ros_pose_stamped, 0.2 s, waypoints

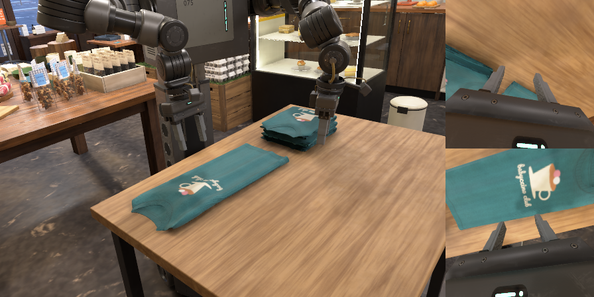R 447 -251 101, 20 5 -98, 20 -98 -1, 61. L 639 43 101, -6 -4 -100, 58 -82 0, 61. Camera 1256 -644 509, -77 46 -44, 54 84 -6
right_pose: {position: {x: 0.4472, y: -0.2513, z: 0.1010}, orientation: {x: -0.989, y: -0.101, z: -0.104, w: 0.017}}
right_gripper: {position: 0.0607}
left_pose: {position: {x: 0.6385, y: 0.0431, z: 0.1009}, orientation: {x: 0.952, y: 0.303, z: -0.034, w: 0.012}}
left_gripper: {position: 0.0606}

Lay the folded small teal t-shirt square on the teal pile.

right_pose: {position: {x: 0.4464, y: -0.2532, z: 0.1008}, orientation: {x: -0.989, y: -0.101, z: -0.104, w: 0.017}}
left_pose: {position: {x: 0.6391, y: 0.0341, z: 0.1017}, orientation: {x: 0.953, y: 0.299, z: -0.034, w: 0.012}}
